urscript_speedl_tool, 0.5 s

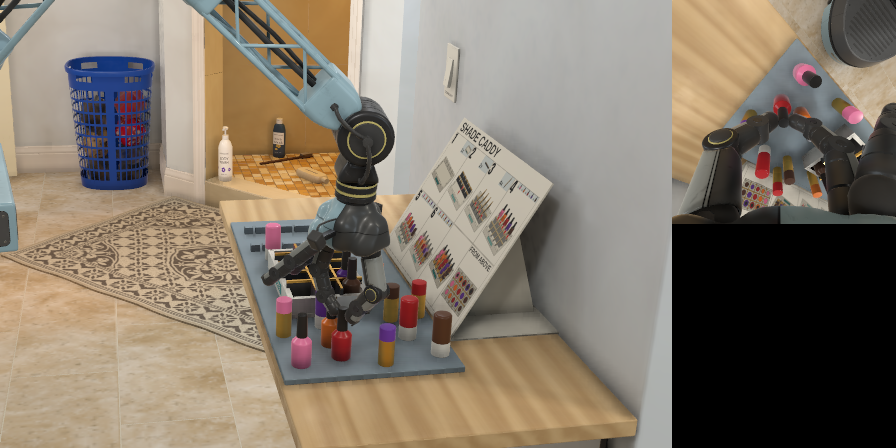R 35 639 1388, -6 100 5, -79 -7 61, 12, tips 0 -19 175, 30 124 158, 0 16 177, -30 123 158. Camera 738, 1 34 94, 100 -4 0

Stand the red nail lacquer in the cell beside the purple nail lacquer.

speedl(in_tool([-0.037, 0.041, -0.173, 0.00, 0.00, 0.00]), a=5)
rq_move(255)
set_thumb([0.000, 0.009, -0.004])
set_index([0.000, -0.027, 0.018])
set_middle([0.000, -0.011, -0.004])
set_ring([0.000, -0.023, 0.016])
